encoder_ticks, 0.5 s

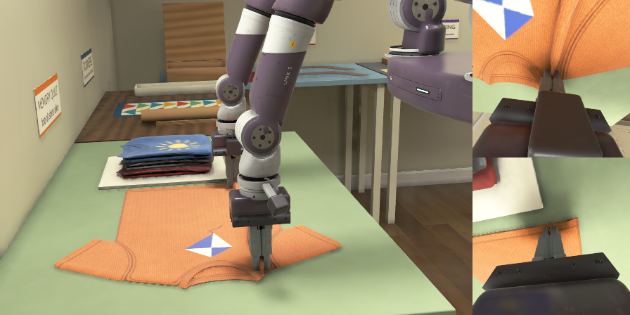R joints 3 53 34 70 0 23 -93, 483 -211 15, 0 0 -100, -100 1 0, 4. L joints 3 62 16 83 0 19 -94, 486 215 14, 0 0 -100, -100 0 0, 6. Torso joints 805. Base. Camera 620 1111 456, -11 -96 -27, -99 12 -3
2084,2656,2434,2846,2052,2305,989,4,2088,2755,2224,2992,2051,2269,979,6,805,0,0,2048

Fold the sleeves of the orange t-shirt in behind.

2083,2646,2433,2854,2054,2317,982,0,2090,2738,2226,3005,2051,2273,978,7,805,0,0,2048
